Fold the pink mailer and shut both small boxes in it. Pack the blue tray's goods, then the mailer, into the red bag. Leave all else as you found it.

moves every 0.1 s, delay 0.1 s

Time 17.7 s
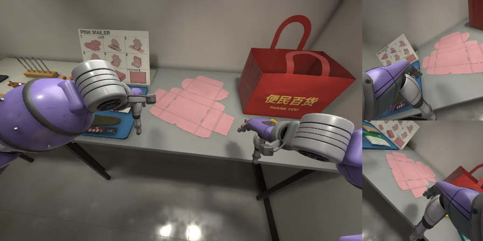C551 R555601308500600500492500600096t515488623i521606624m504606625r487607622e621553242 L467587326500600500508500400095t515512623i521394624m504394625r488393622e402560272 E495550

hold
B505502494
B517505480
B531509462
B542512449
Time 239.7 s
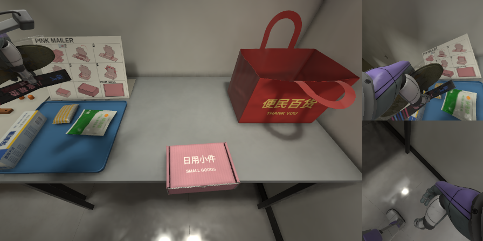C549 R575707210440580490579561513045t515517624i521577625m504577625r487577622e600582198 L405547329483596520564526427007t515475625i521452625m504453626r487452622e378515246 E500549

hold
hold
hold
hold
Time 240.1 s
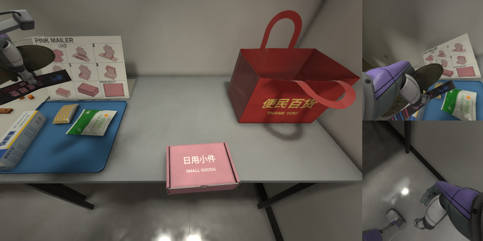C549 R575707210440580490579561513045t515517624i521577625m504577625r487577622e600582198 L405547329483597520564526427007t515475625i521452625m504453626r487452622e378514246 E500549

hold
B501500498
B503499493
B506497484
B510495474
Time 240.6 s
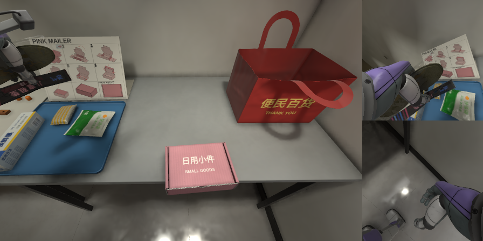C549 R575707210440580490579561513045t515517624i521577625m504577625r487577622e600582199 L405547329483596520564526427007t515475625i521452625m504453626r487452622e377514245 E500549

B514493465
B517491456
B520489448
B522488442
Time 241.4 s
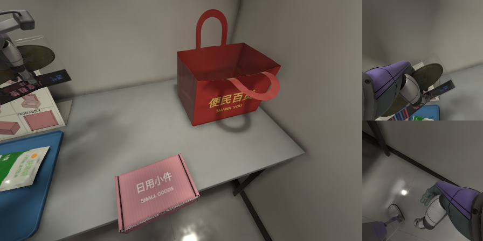C549 R575707210440580490579561513045t515517624i521577625m504577625r487577622e600582199 L405547329483597520564526427007t515475625i521452625m504453626r487452622e376514241 E500549

B529483422
B530483421
B530483421
B530483420
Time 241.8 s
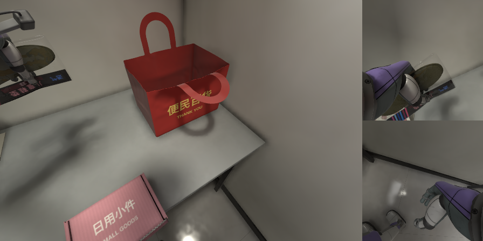C549 R575707210440580490579561513045t515517624i521577625m504577625r487577622e599582200 L405547329483597520564526427007t515475625i521452625m504453626r487452622e376514240 E500549

B529484424
B528485426
B526486431
B525487434
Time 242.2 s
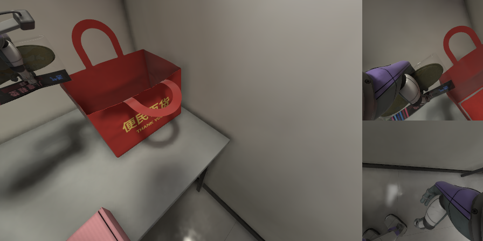C549 R575707210440580490579561513045t515517624i521577625m504577625r487577622e599582200 L405547329483597519564526427007t515475625i521452625m504453626r487452622e376514241 E500549

B522488442
B520489448
B517491456
B514493465
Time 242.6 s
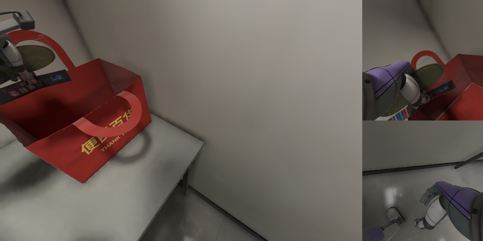C549 R575707210440579490578561513045t515517624i521577625m504577625r487577622e600582199 L405547329483597519564526427007t515475625i521452625m504453626r487452622e377514243 E500549

B510495473
B507497482
B503499492
hold
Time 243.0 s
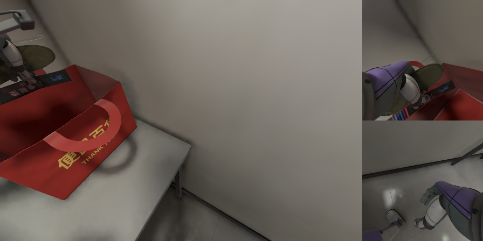C549 R575707210440579490578561513045t515517624i521577625m504577625r487577622e600582198 L405547329483597520564526427007t515475625i521452625m504453626r487452622e377514245 E500549

hold
hold
hold
hold
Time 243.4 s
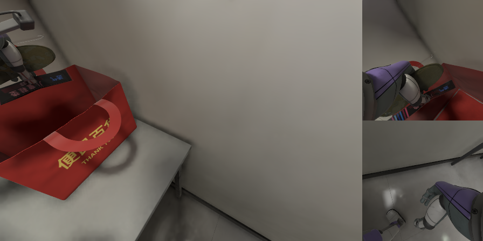C549 R575707210440580490579561513045t515517624i521577625m504577625r487577622e600582198 L405547329483596520564526427007t515475625i521452625m504453626r487452622e378514246 E500549

hold
hold
hold
hold
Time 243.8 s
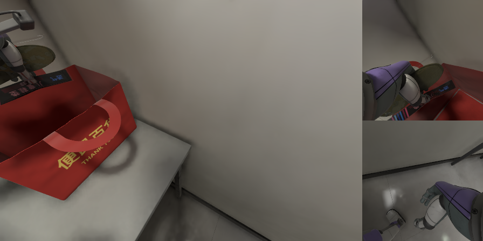C549 R575707210440580490579561513045t515517624i521577625m504577625r487577622e600582198 L405547329483597520564526427007t515475625i521452625m504453626r487452622e378514246 E500549

E507501
E530506
E561511
E588516
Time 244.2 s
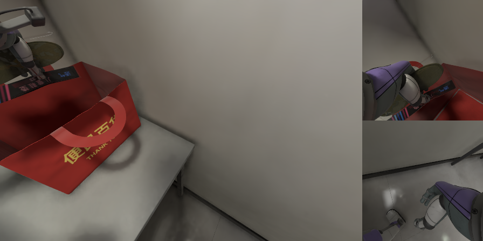C550 R574706205440580494579561507045t515517624i521577625m504577625r487577622e598582192 L412547335484597521559526423007t515475625i521452625m504453626r487452622e379514254 E504549

E601518
E593517
E566512
hold
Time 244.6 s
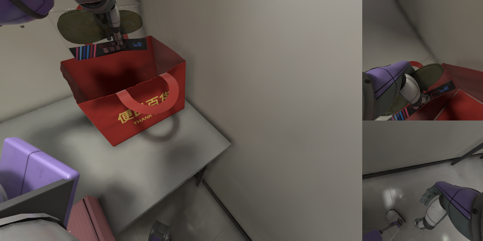C554 R558705179442580518576561476045t515517624i521577625m504577625r487577622e575580157 L460545362494597525524526407007t515475625i521452625m504453626r487452622e399512300 E527554

hold
hold
hold
hold
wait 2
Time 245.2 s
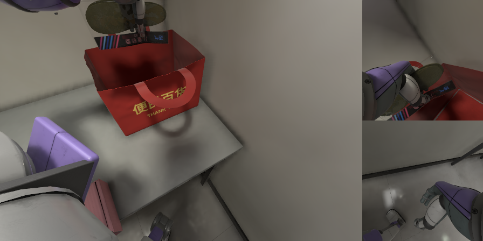C555 R554705175444580523573561470045t515517624i521577625m504577625r487577622e569580151 L471545365496597526516526405007t515475625i521452625m504453626r487452622e405512308 E532554

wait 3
L503518501493498499500e504504505
L505536502486496497500e509511510
L506544503484496496500
L505543503484496496500
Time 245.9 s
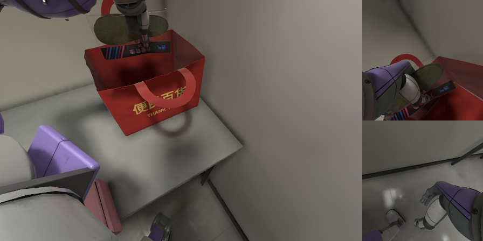C555 R554705174444580523573561469045t515517624i521577625m504577625r487577622e569580151 L473555365497599513520513403007t515475625i521452625m504453626r487452622e406514310 E532554

L502543502484498496500
L500543502484500496500
L499544503484500496500
L499544503485500496500e506506505
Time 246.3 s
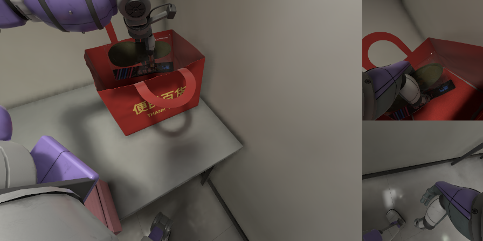C555 R554704174444580523573561470045t515517624i521577625m504577625r487577622e569580151 L474574365503599488523487403007t515475625i521452625m504453626r487452622e410518313 E532554

L499543502487500497500e508506507
L499542502488500497500e510508507
L500537501492500498500e507509505
L500532501497500499500e507508505
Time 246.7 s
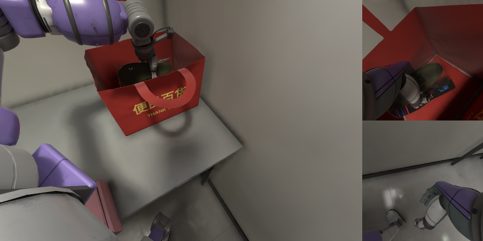C555 R554705174444580523573561469045t515517624i521577625m504577625r487577622e569580152 L474593366507595468522467408007t515475625i521452625m504453626r487452622e414521317 E532554

L500528500499500499500
L499526500
L500526499
L500523500
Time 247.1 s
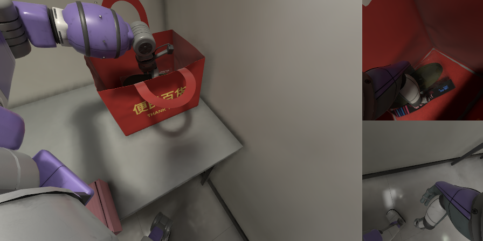C555 R554705175444580523573561470045t515517624i521577625m504577625r487577622e569580151 L474605366508594466522465409007t515475625i521452625m504453626r487452622e416525318 E532554

L500515500
L500505500
hold
hold
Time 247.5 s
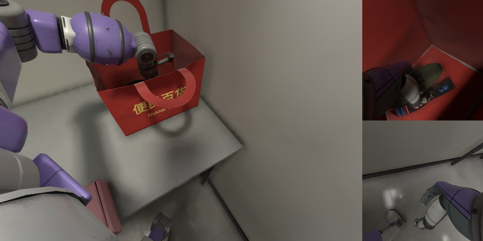C555 R554705175444580523573561470045t515517624i521577625m504577625r487577622e569580151 L474611366508594466522465409007t515475625i521452625m504453626r487452622e417527319 E532554

hold
hold
L499499500
hold
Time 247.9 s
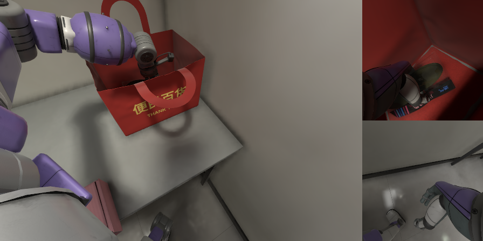C555 R554705174444580523573561469045t515517624i521577625m504577625r487577622e569580151 L474611366508594467522466409007t515475625i521452625m504453626r487452622e417527319 E532554

hold
hold
hold
hold
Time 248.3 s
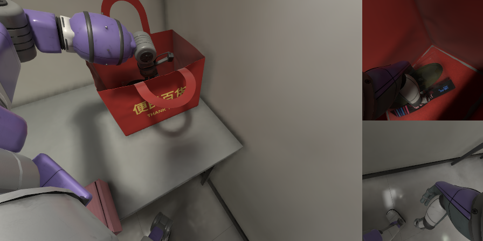C555 R554705174444580523573561470045t515517624i521577625m504577625r487577622e569580151 L474610366508594467522466409007t515475625i521452625m504453626r487452622e417527319 E532554

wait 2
Lt500502501i500494502m500494502r499494502
Lt497524501i502467505m498464504r496464504
Lt499544494i501440496m499435494r496437495
Lt499547487i500438486m501434485r501437486
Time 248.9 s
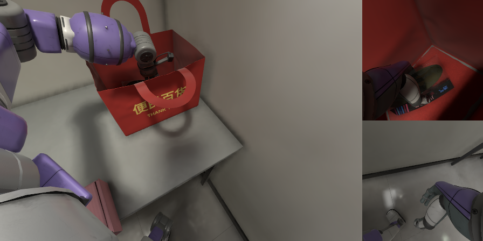C555 R554705175444580523573561470045t515517624i521577625m504577625r487577622e569580151 L474610366508594467522466409026t514482626i522441628m503441629r485440625e417527319 E532554

Lt500530488i498459485m502461485r503464487
Lt500515491i498482489r504487493
Lt501505496i499492494m500496497r502493496
hold
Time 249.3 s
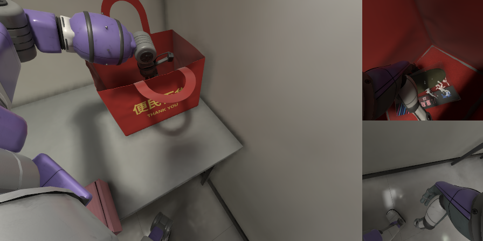C555 R554705175444580523573561470045t515517624i521577625m504577625r487577622e569580151 L474610366508594467522466409095t514528614i521380615m504378615r486380613e417527319 E532554

hold
hold
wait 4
L500497500
L499491502
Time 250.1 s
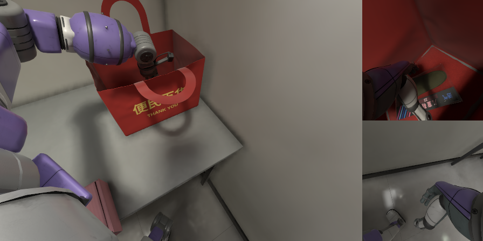C555 R554705175444580523573561470045t515517624i521577625m504577625r487577622e569580151 L474610366508594467522466409095t515530612i521376612m504376614r487375610e417527319 E532554

L499487503
L498486503
L499484502
L498481502501500501500
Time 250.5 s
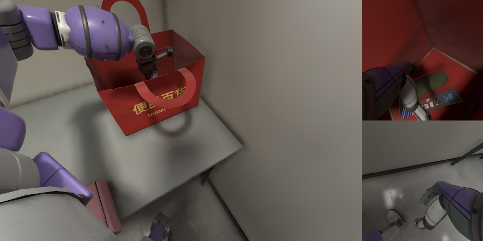C555 R554705175444580523573561470045t515517624i521577625m504577625r487577622e569580151 L473606367508594467522466409095t515530612i521376612m504376614r487375610e416526318 E532554

L498475500504500501500e492491495
L497466497506500502500e489488493
L497459496508500502500
L497459496508500502500
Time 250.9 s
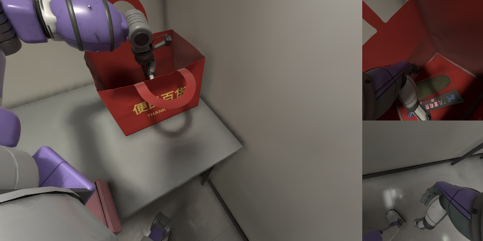C555 R554705174444580523573561469045t515517624i521577625m504577625r487577622e569580151 L472594367507596472522471407095t515530612i521376612m504376614r487375610e413522316 E532554

L498458496509500502500
L499459496510500503500
L500459497512500504500
L501459497514500504500
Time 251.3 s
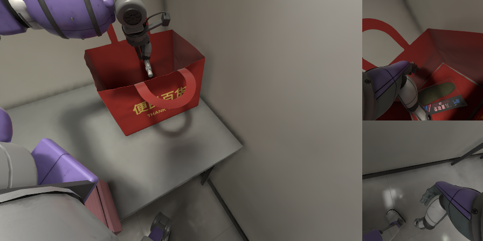C555 R554705175444580523573561470045t515517624i521577625m504577625r487577622e569580151 L471576365504599486523486404095t515530612i521376612m504376614r487375610e408520312 E532554

L501459498515500504500e497490496
L500458498515500504500
L501460497514500504500
L501460497515500504500
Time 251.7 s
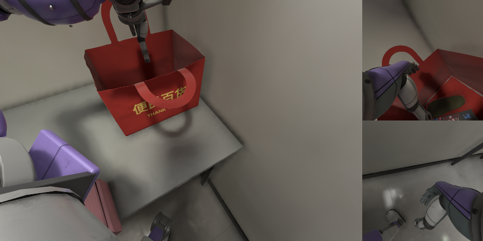C555 R554705175444580523573561470045t515517624i521577625m504577625r487577622e569580151 L471557365498600509523509403095t515530612i521376612m504376614r487375610e406516311 E532554

L501469498511500503500
L500485499505500502500
L500498500
hold
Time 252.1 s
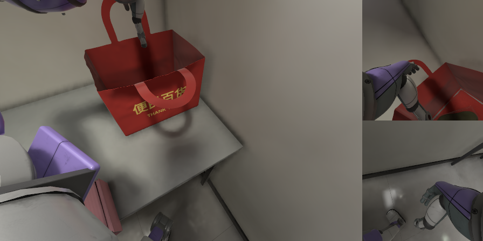C555 R554705175444580523573561470045t515517624i521577625m504577625r487577622e569580152 L471544365494597525523526406095t515530612i521376612m504376614r487375610e406514310 E532554

L500500500500500500500
L500500500 B498501503
B493504510
B486508520
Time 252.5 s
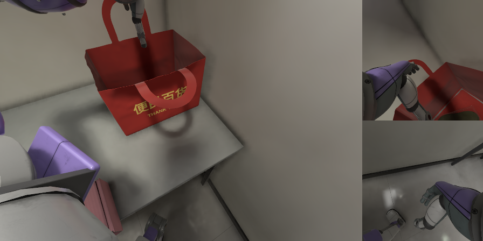C555 R554705174444579523573561469045t515517624i521577625m504577625r487577622e569580151 L471545365494597525523526406095t515530612i521376612m504376614r487375610e407514311 E532554

B478512530
B470516541
B463519550
B458521557
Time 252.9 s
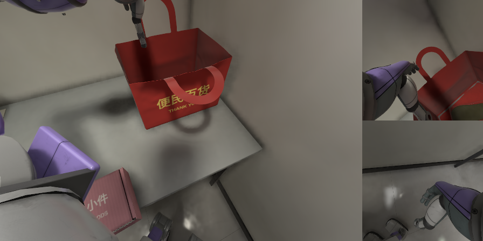C555 R554705174444580523573561470045t515517624i521577625m504577625r487577622e570580151 L471545365494597525523526406095t515530612i521376612m504376614r487375610e410514313 E532554

B452523565
B448525571
B445527575
B443528578
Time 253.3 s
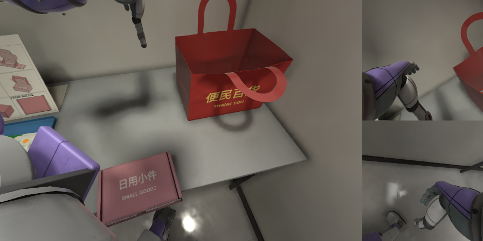C555 R554705174444580523573561469045t515517624i521577625m504577625r487577622e570580150 L471545365494597525523526406095t515530612i521376612m504376614r487375610e413514314 E532554

B444527577
B442527579
B443527578
B446526574
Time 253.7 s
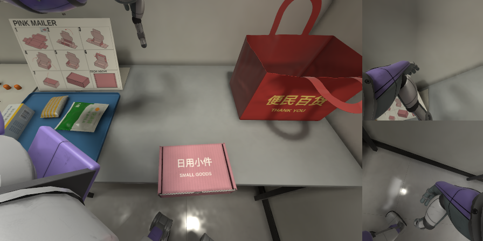C555 R554705174444580523573561469045t515517624i521577625m504577625r487577622e570580150 L471545365494597525522526406095t515530612i521376612m504376614r487375610e413514314 E532554

B450524568
B453523564
B460520556
B465518549
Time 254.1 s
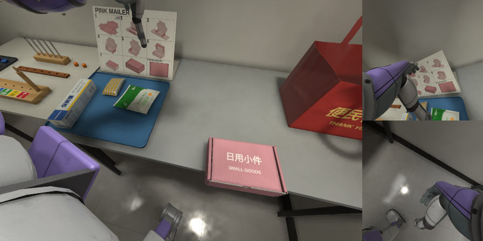C555 R554705175444580523574561469045t515517624i521577625m504577625r487577622e570580151 L471545365494597525522526406095t515530612i521376612m504376614r487375610e411514313 E532554

B471515540
B479512530
B487508519
B494503508
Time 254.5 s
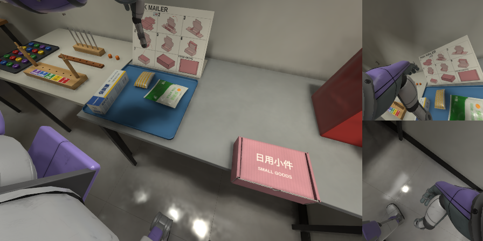C555 R554705175444580523574560470045t515517624i521577625m504577625r487577622e570580152 L471545365494597525522526406095t515530612i521376612m504376614r487375610e408514312 E532554

hold
hold
hold
hold
